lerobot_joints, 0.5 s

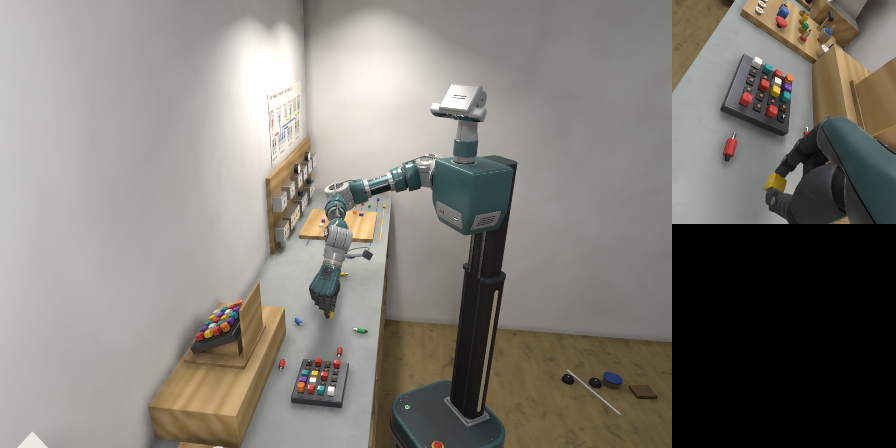R joints 72 25 -86 94 54 -55 32, 565 80 103, 0 -1 -100, 74 68 -1, 4, tips 16 33 124, 16 60 126, 7 45 63, -10 43 56, -22 42 51. Torso joints 776. Base. Camera 1003 1137 866, -37 -85 -39, -92 40 0
{"j1.pos": 71.9, "j2.pos": 24.8, "j3.pos": -85.9, "j4.pos": 93.9, "j5.pos": 54.3, "j6.pos": -55.4, "j7.pos": 32.5, "grip.pos": 5, "thumb_x.pos": 16.0, "thumb_y.pos": 32.9, "thumb_z.pos": 124.1, "index_x.pos": 16.0, "index_y.pos": 59.9, "index_z.pos": 125.8, "middle_x.pos": 6.6, "middle_y.pos": 44.9, "middle_z.pos": 62.9, "ring_x.pos": -10.3, "ring_y.pos": 42.6, "ring_z.pos": 56.1, "little_x.pos": -22.0, "little_y.pos": 41.8, "little_z.pos": 51.2, "t1.pos": 776.0, "forward.pos": 0.0, "left.pos": 0.0, "turn_left.pos": 0.0}

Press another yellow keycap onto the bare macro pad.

{"j1.pos": 72.0, "j2.pos": 3.9, "j3.pos": -84.8, "j4.pos": 64.0, "j5.pos": 66.2, "j6.pos": -48.8, "j7.pos": 8.5, "grip.pos": 0, "thumb_x.pos": 18.0, "thumb_y.pos": 49.3, "thumb_z.pos": 118.9, "index_x.pos": 18.4, "index_y.pos": 43.2, "index_z.pos": 119.1, "middle_x.pos": 6.6, "middle_y.pos": 44.9, "middle_z.pos": 62.8, "ring_x.pos": -10.6, "ring_y.pos": 42.1, "ring_z.pos": 55.9, "little_x.pos": -21.5, "little_y.pos": 41.8, "little_z.pos": 51.0, "t1.pos": 776.0, "forward.pos": 0.0, "left.pos": 0.1, "turn_left.pos": 0.0}
